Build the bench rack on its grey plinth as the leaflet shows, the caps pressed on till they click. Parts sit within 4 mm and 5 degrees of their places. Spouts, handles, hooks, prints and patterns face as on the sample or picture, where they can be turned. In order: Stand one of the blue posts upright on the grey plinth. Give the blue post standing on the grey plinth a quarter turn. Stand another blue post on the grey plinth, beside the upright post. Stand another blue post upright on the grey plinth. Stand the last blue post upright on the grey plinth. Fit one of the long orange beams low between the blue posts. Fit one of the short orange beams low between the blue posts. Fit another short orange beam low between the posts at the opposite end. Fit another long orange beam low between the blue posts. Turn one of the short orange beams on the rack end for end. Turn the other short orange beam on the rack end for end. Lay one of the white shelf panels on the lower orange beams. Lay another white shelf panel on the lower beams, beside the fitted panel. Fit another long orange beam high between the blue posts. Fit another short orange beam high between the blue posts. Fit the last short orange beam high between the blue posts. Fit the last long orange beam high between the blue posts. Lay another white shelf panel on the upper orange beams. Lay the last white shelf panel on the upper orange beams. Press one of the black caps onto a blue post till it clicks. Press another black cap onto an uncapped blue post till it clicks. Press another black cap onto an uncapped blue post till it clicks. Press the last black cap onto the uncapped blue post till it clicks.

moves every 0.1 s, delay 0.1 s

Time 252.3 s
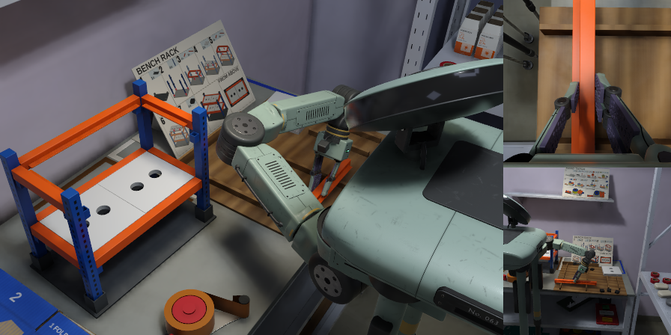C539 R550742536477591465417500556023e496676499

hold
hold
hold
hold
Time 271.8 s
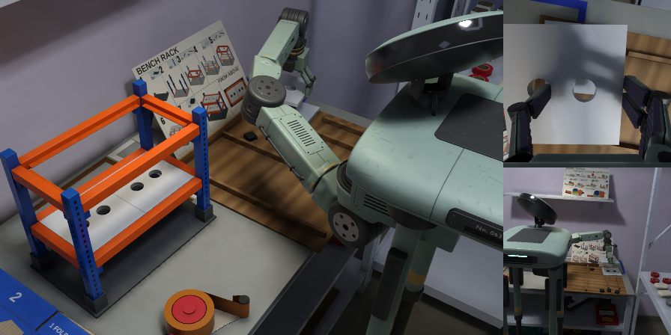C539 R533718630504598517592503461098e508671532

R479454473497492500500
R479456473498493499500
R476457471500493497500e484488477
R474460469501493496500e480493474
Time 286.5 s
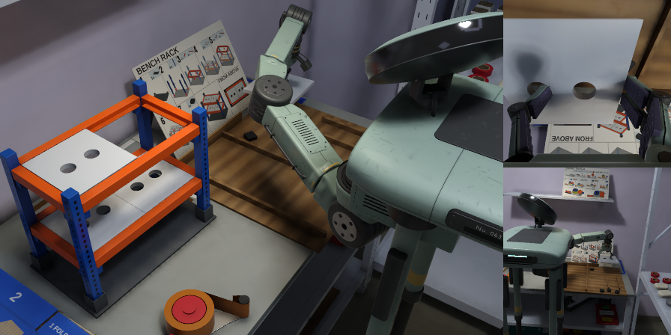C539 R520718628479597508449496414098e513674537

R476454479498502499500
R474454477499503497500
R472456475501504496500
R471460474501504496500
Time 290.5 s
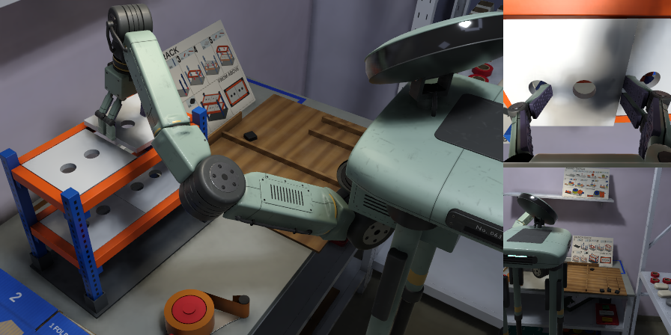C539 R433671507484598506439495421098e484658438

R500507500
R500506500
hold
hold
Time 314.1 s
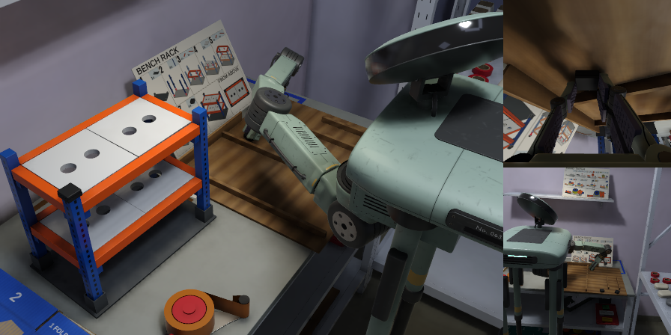C539 R503748609455585472552500415031e512683539

hold
R500499500
R500495500
R500489500
R500481500
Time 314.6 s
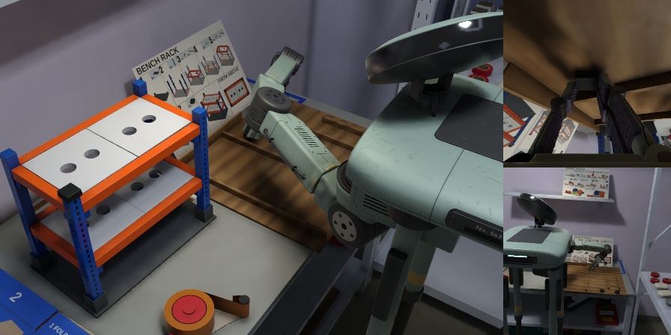C539 R503746609455585472552500415031e512683539

R500477500
R500480500
R500485500
R500493500
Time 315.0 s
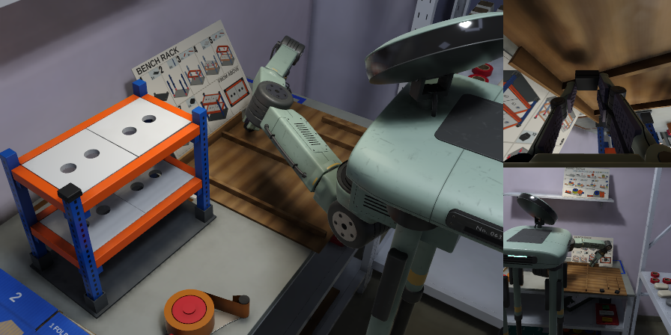C539 R503738609455585472552500415031e513679538

R500497500
hold
hold
R499494501500502499500
R497487502500504498500
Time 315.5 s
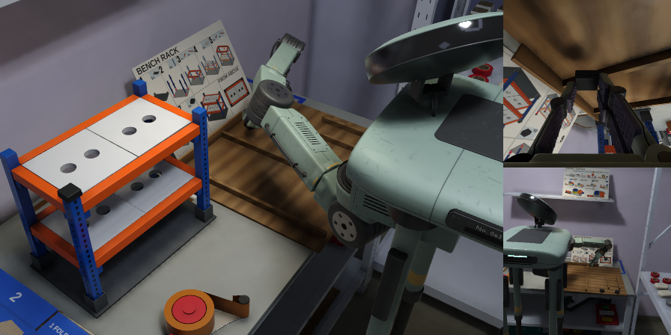C539 R503737609455585472552500415031e513678538

R495476503501506497500
R494467504502509496500
R492457504502513494500
R490451503502514493500
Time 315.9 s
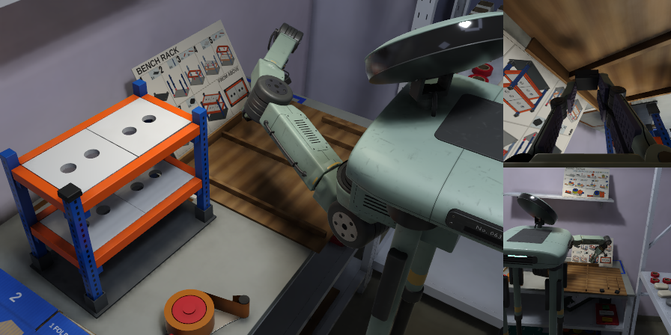C539 R501729610456587476546499411031e512673535

R489448500503515493500
R488446496504516493500
R485449490504516493500
R482451485504517493500
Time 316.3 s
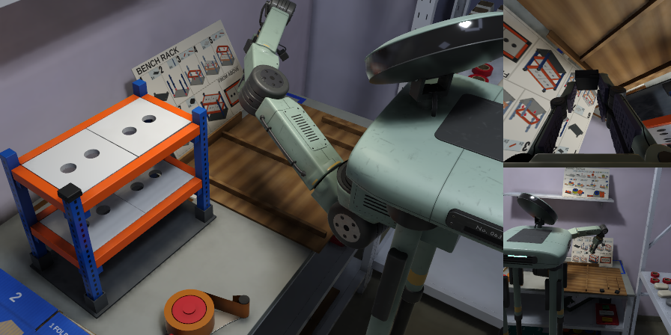C539 R497705610462592491523500403031e508662527

R479456481504517495500
R475458477505517496500
R472464473505517497500e475492460
R470467470505517498500e473500460
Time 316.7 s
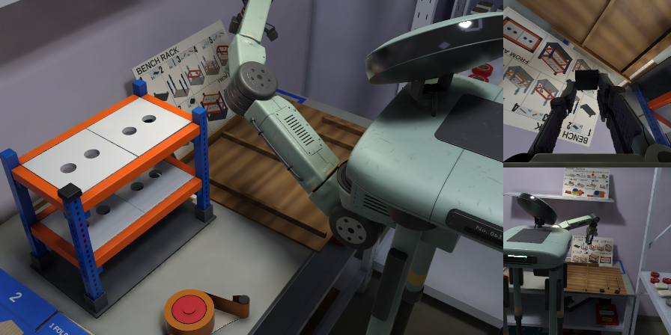C539 R488685602469595506497506400031e500653512

R468472468505515500500
R467474466505514502500
R467477465504513504500
R466479464504512505500e482509462
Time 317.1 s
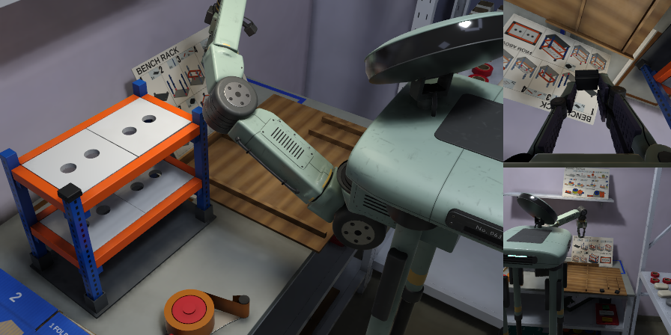C539 R474672588472594521473514405031e489652493

R465482463503511506500e482514464
R463485462502511507500
R464487462501510508500
R465489463500508508500
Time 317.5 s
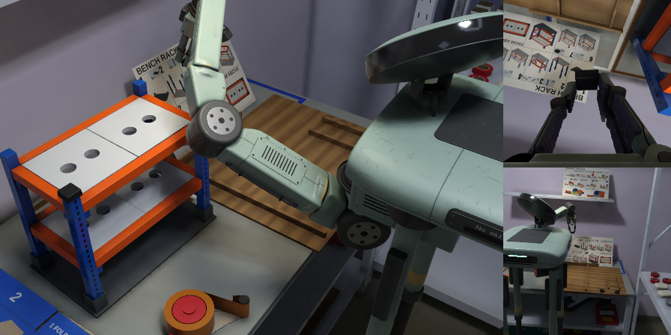C539 R459663572469590531456515412031e483655476

R464492465498507508500
R464495467497506508500
R467496470496505507500
R471497475496505506500
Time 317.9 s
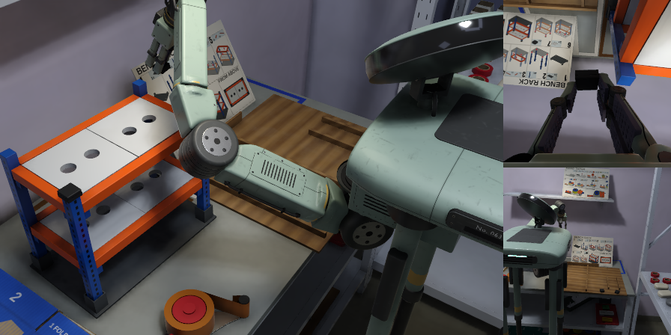C539 R444660557462586534444508417031e481657462

R479498482497503505500
R486500488499502503500
R494500494
hold
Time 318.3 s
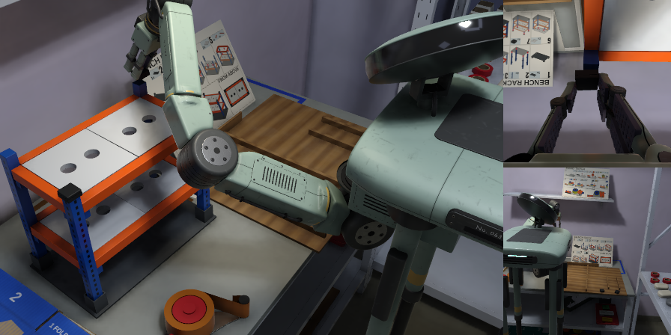C539 R434659548458585532439501420031e481657456

hold
R500504500499500501500
R500509500
R499511500
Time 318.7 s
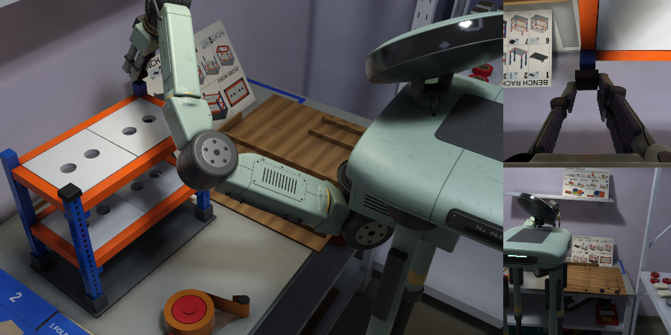C539 R434659548458585532439500421031e481658456

R500510501
R500508501
R500508500
R499508500
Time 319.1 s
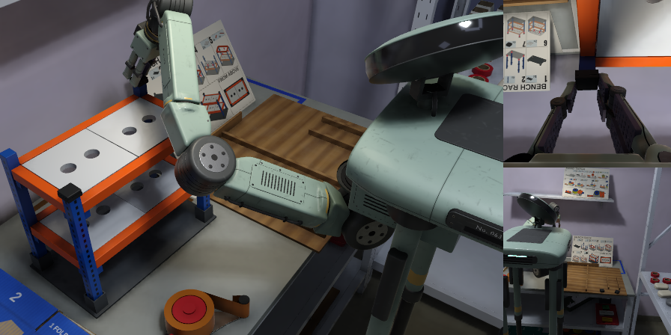C539 R433664548457585532439499421031e480660454

R499508501
R499509502
R498511502
hold
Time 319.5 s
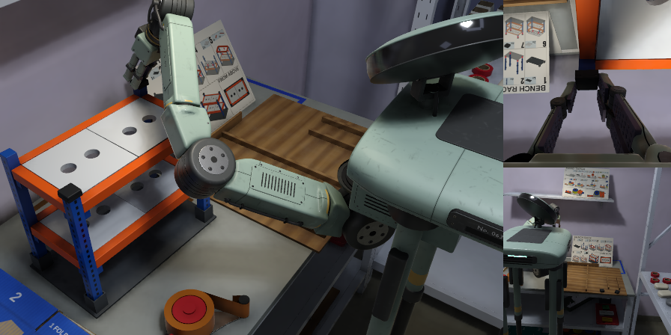C539 R434665548456584532439499421031e480660454

R497512502
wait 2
R498508501
R498505501e498504502
R499502501500500499500e498503502
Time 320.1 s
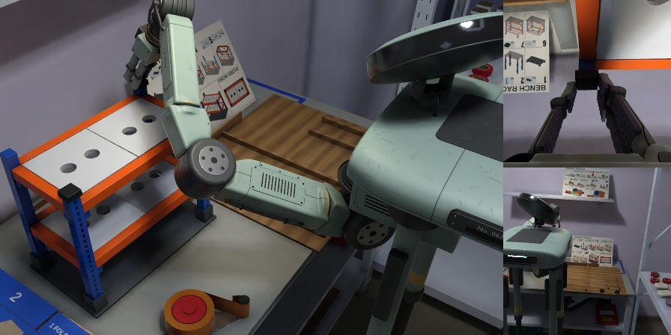C539 R434665548456584532439499421031e480661454

R500499500500500500500
hold
hold
R501499500500500500519
hold
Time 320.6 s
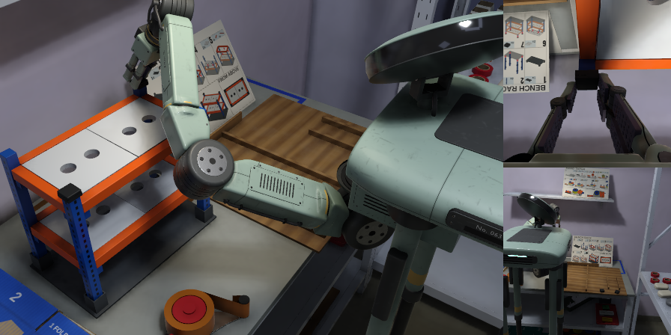C539 R433665548456584532439499421031e479661454

R500499500
hold
hold
hold
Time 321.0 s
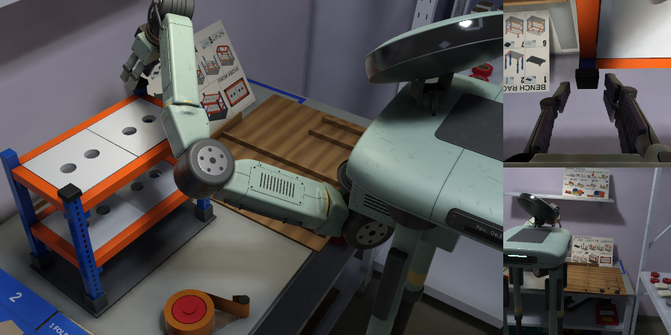C539 R434664548456584532439499421050e479661454

R500499500
R500494500
R503489500
R514489503500500498500
R528492506499500496500
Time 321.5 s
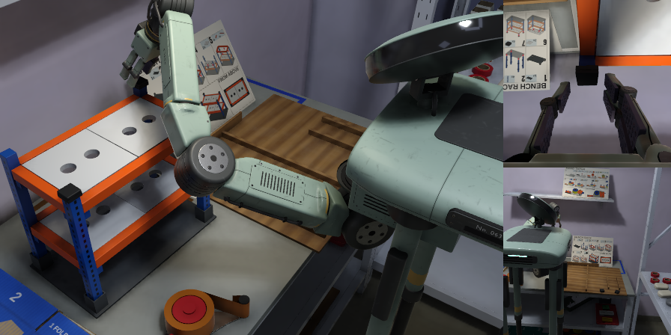C539 R434663548456584532439499421050e480659455

R542498509499500495500
R549503510499500494500
R553506511498500493500
R553507513498500492500
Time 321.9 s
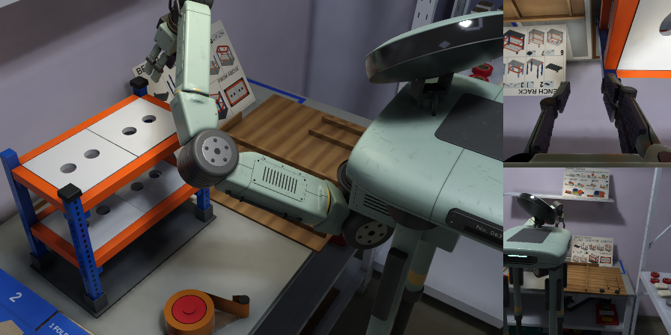C539 R450661551462587531439502421050e481656457

R555508515498500492500
R552509515498500492500
R551511516497501492500
R552513518496501492500
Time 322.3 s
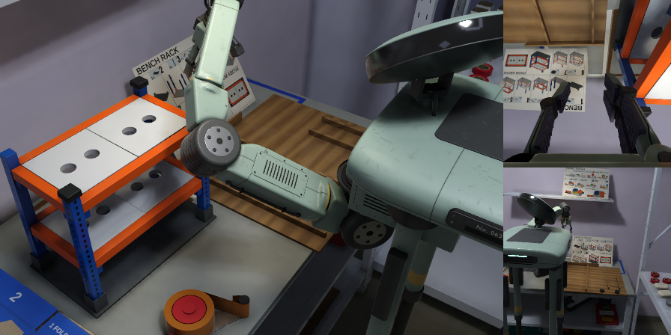C539 R473664557472592529440506420050e482654463

R551514519496501492500
R550514518496501492500
R550514517495500492500
R551515518495500493500
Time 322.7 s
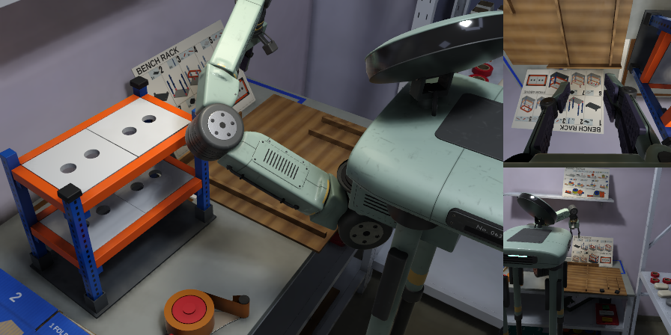C539 R495670565483596523440509421050e484652473

R551516518495500494500
R551516517495500494500
R551516516494499494500
R550516516494499494500
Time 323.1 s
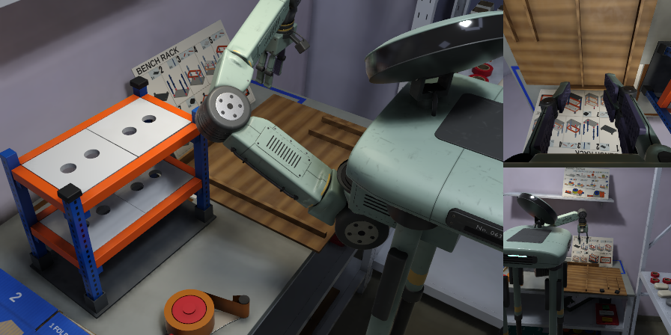C539 R517677573491598516441508420050e488651488

R550517515495499495500e513506536
R550518514495498495500e512516542
R549519513495497496500e514516540
R549521513495497496500
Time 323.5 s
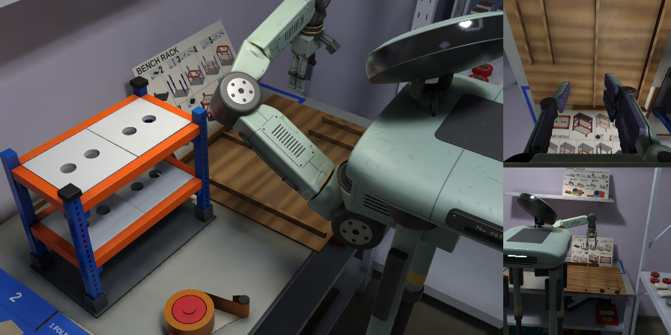C539 R539684579499600507444505418050e494653504

R549522512495497496500
R548522511496497496500
R548525511496496496500
R547526511496496496500
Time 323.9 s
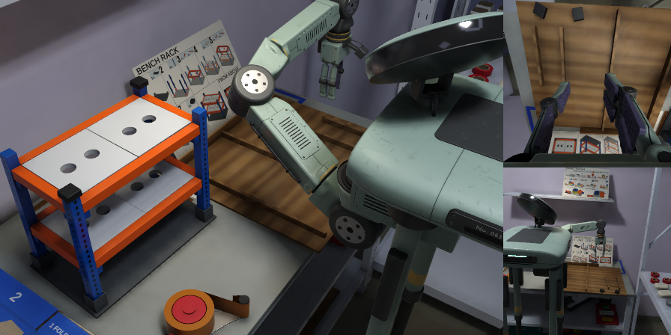C539 R561693585504600499448501415050e502657519

R547529510496496495500
R545530509497496494500
R543532509497495493500
R543535508496495492500
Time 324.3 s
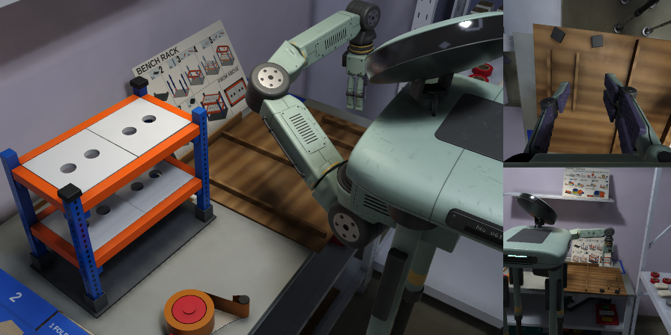C539 R581706589510599493453499412050e512663531

R541536508496495490500
R539535508497496489500
R533531506497496490500
R529528505497496491500
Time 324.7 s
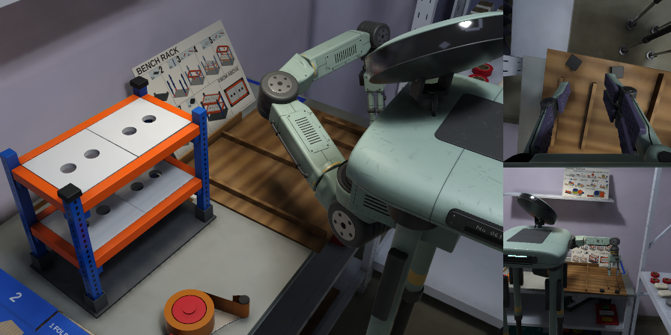C539 R599721593524596488459499409050e518674540

R520520504499497493500
R512513503500499495500
R506505501
hold
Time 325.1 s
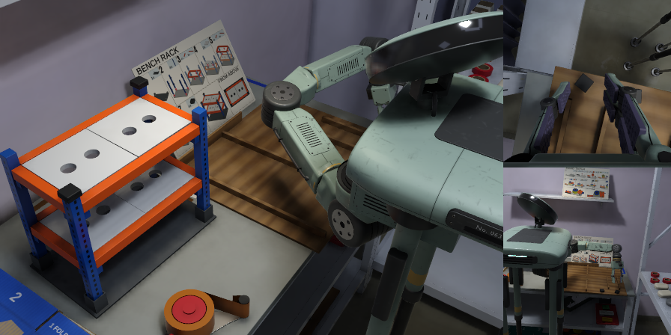C539 R608730594534593486463500407050e520682543

hold
R499500500
hold
hold
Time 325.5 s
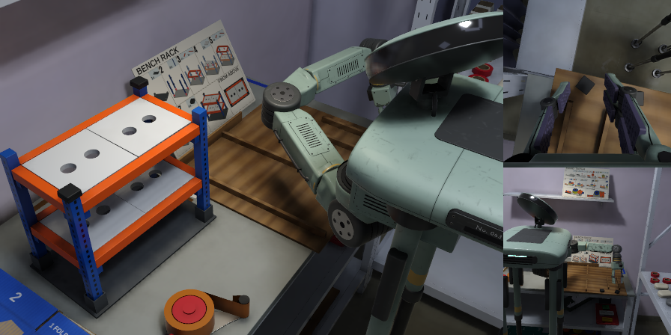C539 R609731595535593486463500407050e520682543

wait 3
B500502500
B500509500
R499500499 B500518500
B500526500
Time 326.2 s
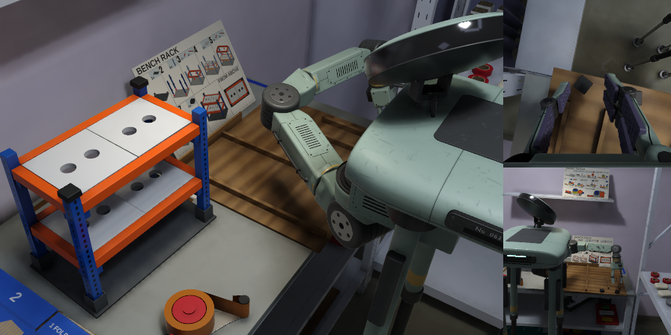C539 R608731593535593486463500407050e519683542

B500532500
B500535500
B500536500
B500534500
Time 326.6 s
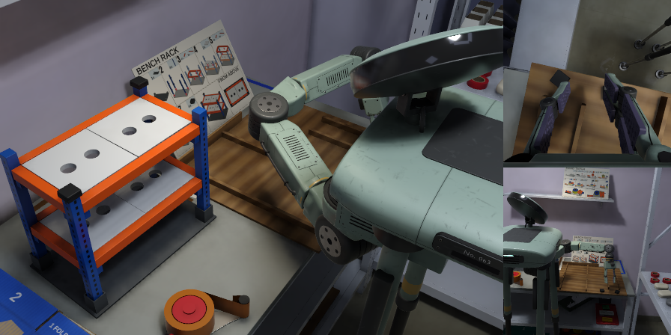C539 R600731581535593486463500407050e512683531

B500528500
B500520500
B500511500
hold
